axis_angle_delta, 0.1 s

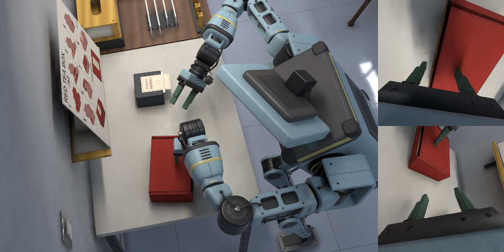R 498 -220 924, 63 57 -53, 59 9 80, 64. L 505 -3 882, 11 -1 -99, 98 -17 11, 68. Base. Camera 566 789 2468, -5 -51 -86, -98 17 -5

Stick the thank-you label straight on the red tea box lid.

right position: -0.5 -5.7 -1.2; rotation: -0.40 0.41 -0.82 9.8
left position: 0.1 -0.1 -0.5; rotation: 0.35 0.93 0.12 0.2
base: 0.0 0.0 0.0
